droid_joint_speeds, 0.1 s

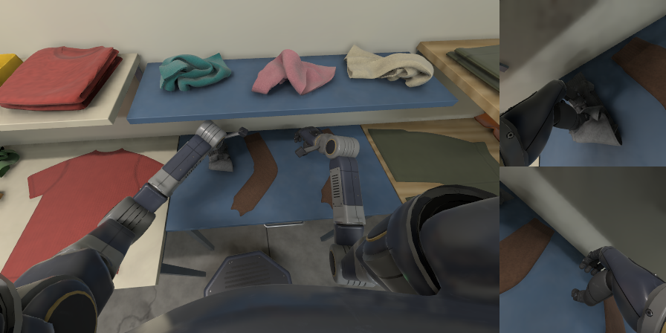R joints 65 13 -51 100 24 -61 -17, 520 -292 873, 20 2 -98, 98 7 20, 45, tips 15 17 125, 21 77 126, 4 77 125, -13 77 121, -28 79 109. L joints 9 43 -59 72 13 -78 53, 559 30 839, -13 -1 -99, -99 -11 13, 1, tips 13 -38 124, 21 -54 125, 5 -55 125, -13 -50 123, -28 -50 109. Torso joints 617. Base. Head -10 58. Camera 101 -13 1463, 52 -9 -85, -17 -99 0

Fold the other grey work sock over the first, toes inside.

[0.00, 0.00, 0.00, 0.00, 0.00, 0.00, 0.00, 0.53, 0.000, 0.000, 0.000, 0.000, 0.000, 0.000, 0.000, 0.000, 0.000, 0.000, 0.000, 0.000, 0.000, 0.000, 0.000, -0.10, 0.09, 0.07, -0.20, 0.13, -0.03, -0.03, 1.00, 0.000, 0.000, 0.000, 0.000, 0.000, 0.000, 0.000, 0.000, 0.000, 0.000, 0.000, 0.000, 0.000, 0.000, 0.000, 0.000, 0.000, 0.000, 0.00, 0.00, 0.00]
